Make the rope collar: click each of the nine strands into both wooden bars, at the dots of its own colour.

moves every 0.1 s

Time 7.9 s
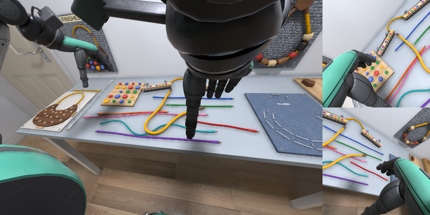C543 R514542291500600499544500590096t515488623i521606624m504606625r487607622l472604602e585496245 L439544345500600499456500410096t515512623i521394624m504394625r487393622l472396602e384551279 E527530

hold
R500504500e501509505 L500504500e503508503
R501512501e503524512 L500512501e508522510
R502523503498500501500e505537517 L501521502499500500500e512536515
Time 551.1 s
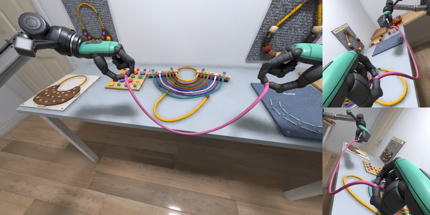C544 R561545313446582517428444541000t517537606i519554609m506545563r490543556l478542551e616566228 L473546329545589495411544487000t518462605i519445608m507455563r490457556l478458551e385547269 E510527

R502500500501496500500 L508499499501504499500
hold
hold
hold
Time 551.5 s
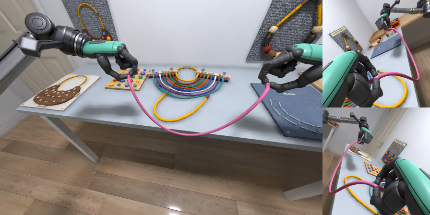C544 R562546313446582517427444539000t517537606i519554609m506545563r490543556l478542551e615566230 L474546329545589495411544490000t518462605i519445608m507455563r490457556l478458551e387548271 E510527

hold
hold
hold
hold
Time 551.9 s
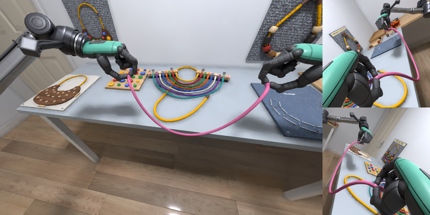C544 R562545313446582517427444539000t517537606i519554609m506545563r490543556l478542551e615566230 L474546329545589495411544490000t518462605i519445608m507455563r490457556l478458551e387548271 E510527

hold
hold
hold
hold
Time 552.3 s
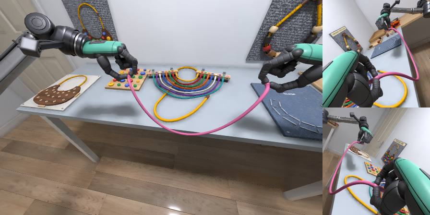C544 R562545313446582517427444539000t517537606i519554609m506545563r490543556l478542551e615566230 L474546329545589495411544490000t518462605i519445608m507455563r490457556l478458551e387548271 E510527

hold
hold
hold
hold
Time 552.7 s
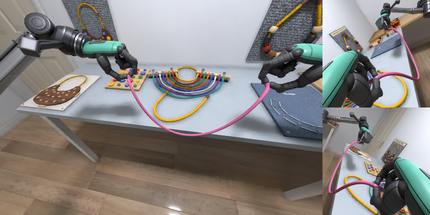C544 R562546313446582517427444539000t517537606i519554609m506545563r490543556l478542551e615566230 L474546329545589495411544490000t518462605i519445608m507455563r490457556l478458551e387548271 E510527

hold
B502500500
B506500500
B513500499
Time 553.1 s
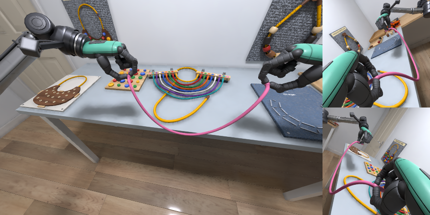C544 R562545313446582517427444539000t517537606i519554609m506545563r490543556l478542551e615567230 L474546330545589495411544490000t518462605i519445608m507455563r490457556l478458551e387548271 E510527

B520501499
B527501499
B532501499
B535500498
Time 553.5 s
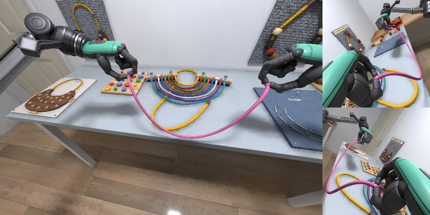C544 R562545313446582517427444539000t517537606i519554609m506545563r490543556l478542551e615566228 L474546329545589495411544490000t518462605i519445608m507455563r490457556l478458551e386548269 E510527

B538501498
B539501498
L500500500 B539501499
B538501499
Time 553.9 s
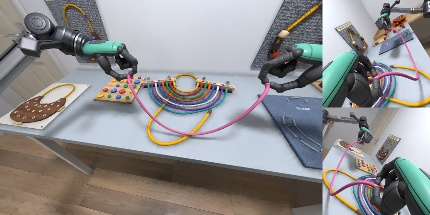C544 R562546313446582517427444539000t517537606i519554609m506545563r490543556l478542551e615566228 L474546329545589495411544490000t518462605i519445608m507455563r490457556l478458551e386548269 E510527

B536501499
B532501498
B527500499
B521500499
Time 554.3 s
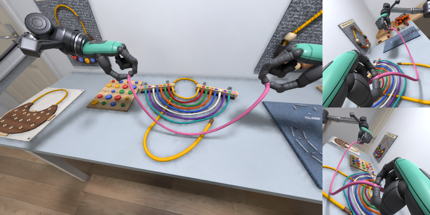C544 R562546313446582517427444539000t517537606i519554609m506545563r490543556l478542551e615566229 L474546329545589494411544490000t518462605i519445608m507455563r490457556l478458551e386548269 E510527

B515500499
B508501499
hold
hold
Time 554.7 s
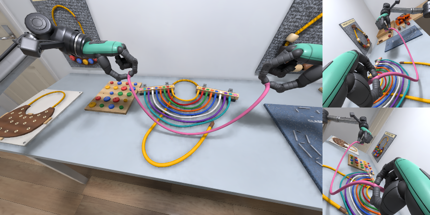C544 R562546313446582517427444539000t517537606i519554609m506545563r490543556l478542551e615566230 L474546329545589494411544490000t518462605i519445608m507455563r490457556l478458551e387548271 E510527

hold
hold
hold
hold
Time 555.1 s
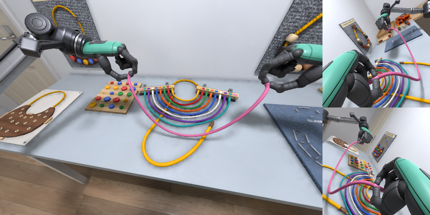C544 R562546313446582517427444539000t517537606i519554609m506545563r490543556l478542551e615566230 L474546329545589495411544490000t518462605i519445608m507455563r490457556l478458551e386548271 E510527

hold
hold
hold
hold
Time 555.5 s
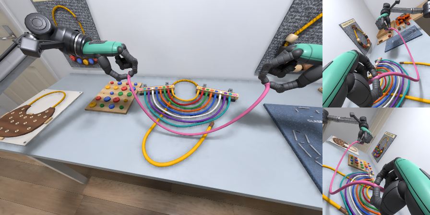C544 R562546313446582517427444539000t517537606i519554609m506545563r490543556l478542551e615566230 L474546329545589495411544490000t518462605i519445608m507455563r490457556l478458551e386548271 E510527

hold
hold
hold
hold
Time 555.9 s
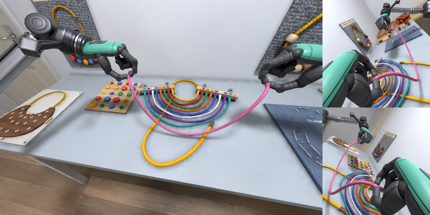C544 R562545313446582517427444539000t517537606i519554609m506545563r490543556l478542551e615566230 L474546329545589495411544490000t518462605i519445608m507455563r490457556l478458551e387548271 E510527

hold
hold
hold
hold
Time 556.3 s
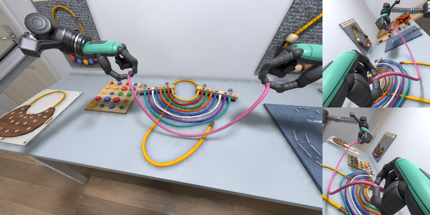C544 R562546313446582517427444539000t517537606i519554609m506545563r490543556l478542551e615566230 L474546329545589495411544490000t518462605i519445608m507455563r490457556l478458551e387548271 E510527

hold
hold
hold
hold
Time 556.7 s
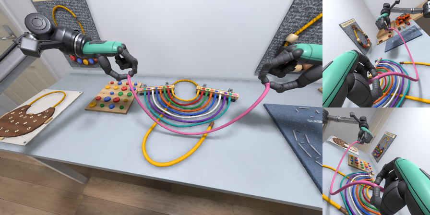C544 R562546313446582517427444539000t517537606i519554609m506545563r490543556l478542551e615566230 L474546329545589495411544490000t518462605i519445608m507455563r490457556l478458551e387548271 E510527

hold
hold
hold
hold
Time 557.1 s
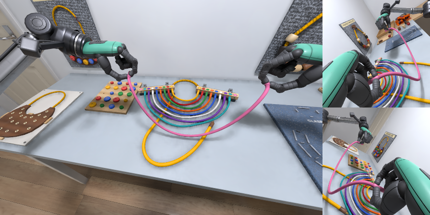C544 R562546313446582517427444539000t517537606i519554609m506545563r490543556l478542551e615566230 L474546329545589495411544490000t518462605i519445608m507455563r490457556l478458551e387548271 E510527

R501504503 L500504503
R502509506 L499509507
R504518513 L499518513
R506525518 L498525519
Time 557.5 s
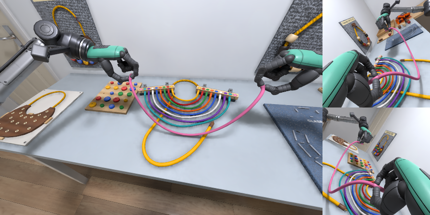C544 R563551316446582517427444539000t517537606i519554609m506545563r490543556l478542551e614568231 L474551333545589495411544490000t518462605i519445608m507455563r490457556l478458551e387549272 E510527

R508533524 L498533524
R509537527 L497537528
R509539528500499500500 L497540529500499500500
R509539528 L497539529
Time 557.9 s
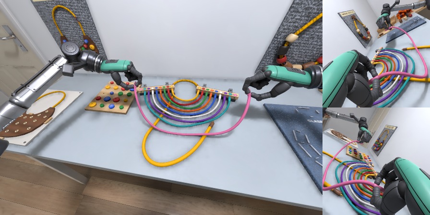C544 R566565327445582516427444539000t517537606i519554609m506545563r490543556l478542551e610572236 L473566344545589494411544489000t518462605i519445608m507455563r490457556l478458551e392555275 E510527

R510539528 L497539529e516510511
R510538527 L497539528
R509536526 L497536527
R508533523 L498533524
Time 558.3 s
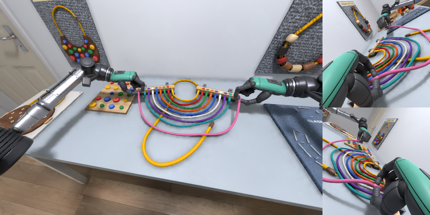C544 R570581338445582516427444538000t517537606i519554609m506545563r490543556l478542551e604574244 L472582355545589494411544489000t518462605i519445608m507455563r490457556l478458551e400560280 E510527

R507527519 L498526520
R505520514 L499520516
R504512509 L499512510
R503506505 L499507505
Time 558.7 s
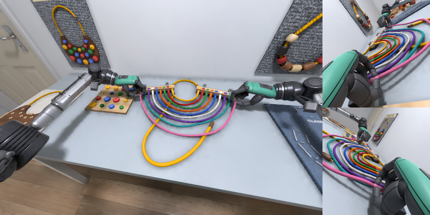C544 R572588343445582516427444539000t517537606i519554609m506545563r490543556l478542551e600573249 L471589361545589495411544489000t518462605i519445608m507455563r490457556l478458551e407562284 E510527

L499502502
R500500500 L500500501500499500500
L500499500
hold
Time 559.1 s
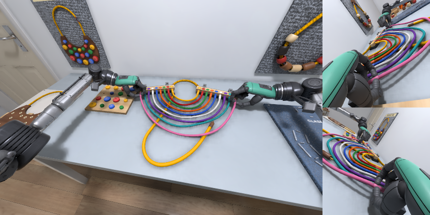C544 R572589344445582516427444539000t517537606i519554609m506545563r490543556l478542551e599573250 L471590361545589495411544488000t518462605i519445608m507455563r490457556l478458551e407562284 E510527

hold
hold
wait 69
R501502502501501500500 L500504501501501500500
R501505504 L500507503501502500500
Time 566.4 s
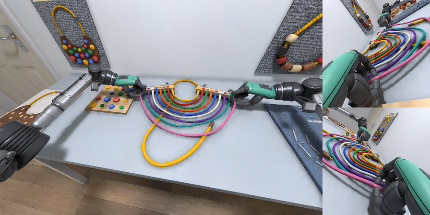C544 R573589344446582517427444539000t517537606i519554609m506545563r490543556l478542551e599573250 L471590362545589495411544489000t518462605i519445608m507455563r490457556l478458551e407562285 E510527

R502505504501501500500 L500507504
R502503503 L500503504
R502501503 L500501504
R501500503 L499499504
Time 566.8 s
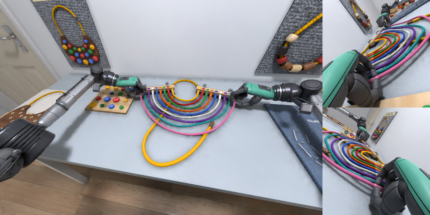C544 R573591346446582518427443539000t517537606i519554609m506545563r490543556l478542551e599573251 L471592363545589495411544490000t518462605i519445608m507455563r490457556l478458551e410562286 E510527

R502499505 L499500505
R502499505 L500500506
R502500504
hold
